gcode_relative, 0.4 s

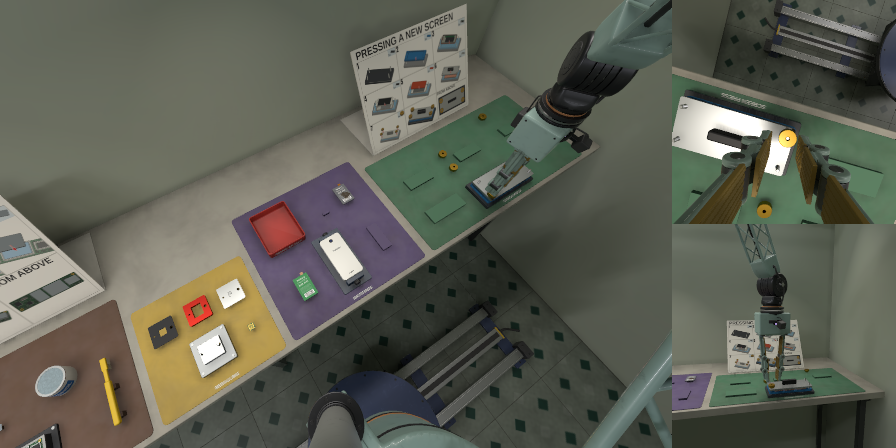R 652 359 87, 0 0 -100, -100 -5 0, 34. Base. Camera 19 260 742, 28 37 -89, 79 -61 0

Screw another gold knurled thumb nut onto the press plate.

G91 G1 X57.5 Y50.2 Z12.9 A-0.2 B0.0 C8.6 S33.9
